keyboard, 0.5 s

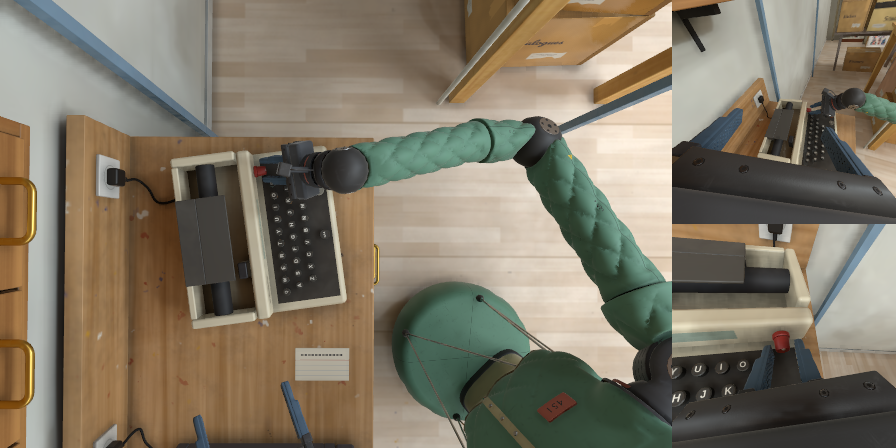R -139 950 129, -78 62 9, -13 -30 94, 30. L -120 603 -242, -38 41 83, 91 32 26, 110. Camera 1031, 1 100 1, 100 -1 0

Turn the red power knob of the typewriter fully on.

R> a3 f3 x18 L> s1
